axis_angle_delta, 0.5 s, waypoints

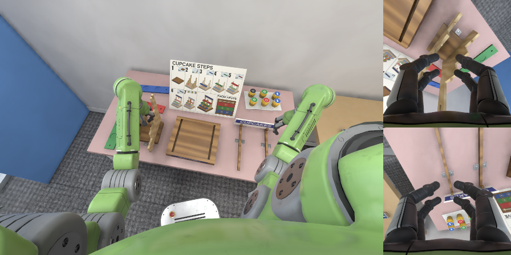R 376 -496 199, 0 0 -100, 55 84 0, 26, tips 18 -21 146, 18 21 147, -18 21 147, -18 -21 147. L 548 145 212, 16 5 -99, -30 95 0, 30, tips 18 23 146, 18 -23 147, -18 -23 147, -18 23 147. Base. Camera 98 -13 895, 47 -8 -88, -17 -98 0

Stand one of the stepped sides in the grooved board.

right position: 0.0 0.0 0.0; gripper: 2.6; index: 0.0 0.0 0.0; middle: 0.0 0.0 0.0; ring: 0.0 0.0 0.0
left position: 2.5 -3.4 -2.2; rotation: 0.01 -0.07 -1.00 34.2; gripper: 3.1; thumb: 0.0 0.0 0.0; index: 0.0 0.0 0.0; middle: 0.0 0.0 0.0; ring: 0.0 0.0 0.0
